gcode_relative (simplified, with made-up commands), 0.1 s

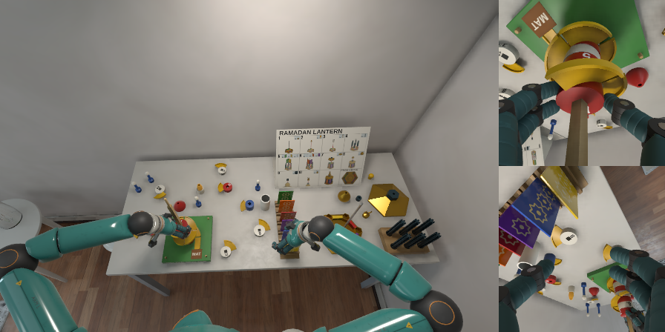R 417 -270 202, 25 34 -91, -82 57 -1, 60, tips 0 -39 145, 12 38 146, -12 38 147. L 500 116 163, 32 -26 -91, 61 79 -1, 44, tips 0 30 145, 12 -31 146, -12 -31 146. Base. Camera 100 -142 1112, 57 -2 -82, -6 -100 -1

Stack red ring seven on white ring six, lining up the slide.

T1 G91 G1 X0.0 Y0.0 Z0.0 A0.0 B0.0 C0.0 S60.6
T2 G91 G1 X0.2 Y0.4 Z0.6 A0.0 B0.0 C0.0 S49.4
T2 M100 (thumb) 0.0 2.0 0.1
T2 M100 (index) 0.0 -1.5 0.1
T2 M100 (middle) 0.0 -1.5 0.1
